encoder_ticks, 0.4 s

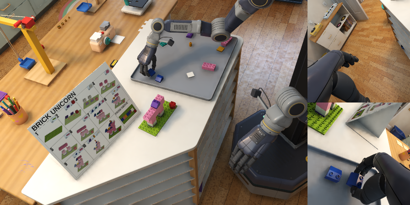R joints 60 39 -30 64 47 -75 -53, 513 -474 40, 0 0 -100, 95 31 0, 26, tips 15 28 124, 24 69 125, 6 69 125, -10 43 56, -22 42 51. L joints 46 52 -52 108 35 -98 26, 516 231 235, 0 0 -100, -100 0 0, 96, tips 15 12 123, 21 -106 124, 4 -106 125, -13 -107 122, -28 -104 102. Torso joints 573. Base. Camera 909 553 1139, -22 -59 -78, -86 49 -14
2732,2489,1706,2771,2587,1199,1442,26,15,28,124,24,69,125,6,69,125,-10,43,56,-22,42,51,2570,2643,1457,3271,2442,931,2345,96,15,12,123,21,-106,124,4,-106,125,-13,-107,122,-28,-104,102,573,0,0,2048

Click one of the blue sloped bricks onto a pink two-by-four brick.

2696,2482,1687,2952,2447,1163,1784,12,16,46,118,23,60,123,6,60,122,-11,42,57,-21,41,52,2570,2643,1457,3270,2442,931,2345,96,15,12,123,21,-106,124,4,-106,125,-13,-107,122,-28,-104,102,573,0,0,2048
